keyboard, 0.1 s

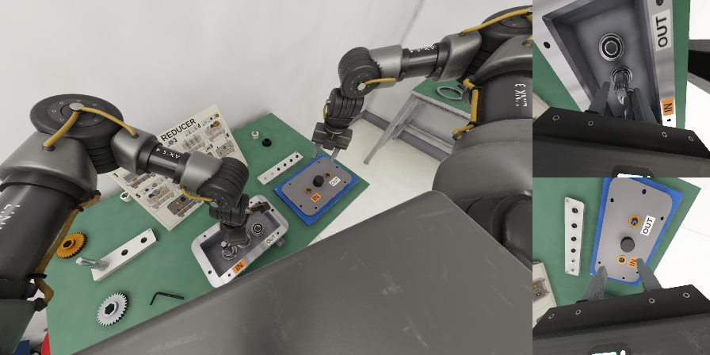R 205 481 425, 0 100 0, 94 0 -35, 52. L -81 578 177, 1 100 0, 17 0 -99, 40. Base. Camera 668, 0 82 57, 100 0 0

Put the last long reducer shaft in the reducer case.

L> a5 r14 s1
